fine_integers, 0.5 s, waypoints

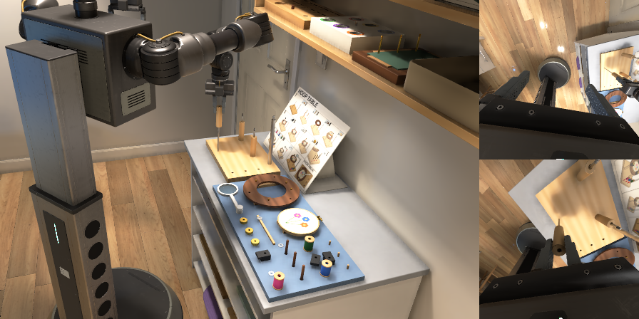R 533 -137 216, 0 0 -100, 52 -85 0, 22. L 420 222 499, 0 0 -100, 42 -91 0, 110. Base. Camera -809 -1058 930, 74 45 -50, 54 -84 5
53311,-13701,21639,-30227,-8545,-32,2191,41961,22194,49865,30662,6800,4,11000,0,0,0

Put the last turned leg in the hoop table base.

53275,-13767,13105,-30224,-8551,-53,0,42005,22155,49861,30664,6801,3,11000,4,-2,-2
